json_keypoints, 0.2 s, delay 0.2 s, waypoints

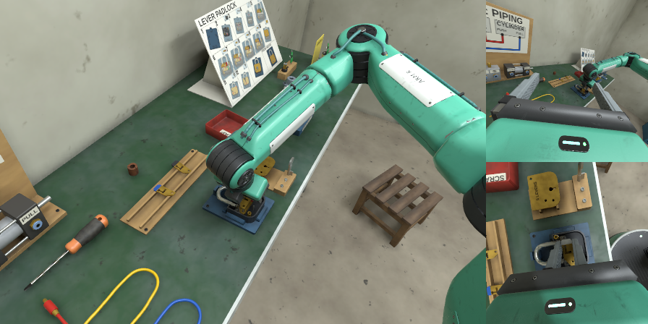R 466 -412 54, -15 -45 -88, -96 30 1, 22. L 507 69 316, 42 -90 -7, -89 -43 15, 110. Base. Camera 410 115 675, 10 -71 -70, -98 -21 7
{"right": {"points": [483.2, -357.4, 159.5, 485.7, -418.1, 54.0, 445.6, -405.7, 54.2]}, "left": {"points": [456.1, 177.2, 324.3, 448.5, 40.9, 325.3, 564.5, 96.3, 305.9]}, "base": [0.0, 0.0, 0.000]}

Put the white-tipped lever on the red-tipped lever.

{"right": {"points": [483.0, -357.5, 157.6, 475.2, -414.9, 52.0, 456.1, -409.0, 52.1]}, "left": {"points": [456.1, 177.5, 323.9, 448.5, 41.2, 325.1, 564.5, 96.6, 305.8]}, "base": [0.0, 0.1, 0.000]}
